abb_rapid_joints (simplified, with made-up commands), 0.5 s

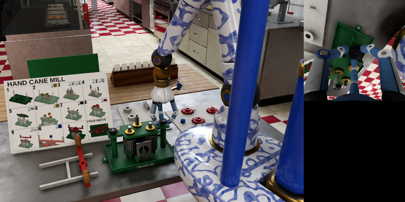R joints 2 14 19 138 -10 30 -132, 345 78 140, -2 -1 -100, -92 38 1, 32, tips 0 -23 146, 21 12 146, -20 12 146. Torso joints 581. Base. Camera -417 630 689, 75 -49 -44, -55 -83 -1
MoveAbsJ [2.1,14.4,19.2,138.1,-10.4,29.8,-131.8], v10, fine, tool0;
g_MoveTo 31.5;
Set_thumb [0.0,-23.3,146.1];
Set_index [21.3,12.3,146.2];
Set_middle [-20.4,11.5,146.3];
Set_torso [580.7];
Set_base [0.0,0.0,0.0];

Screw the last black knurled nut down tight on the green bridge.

MoveAbsJ [-2.9,14.0,13.2,138.2,-6.4,29.2,-104.6], v50, fine, tool0;
g_MoveTo 9.5;
Set_thumb [0.0,-4.4,137.0];
Set_index [-3.3,-1.9,132.4];
Set_middle [4.4,-2.0,131.5];
Set_base [0.1,0.0,0.0];
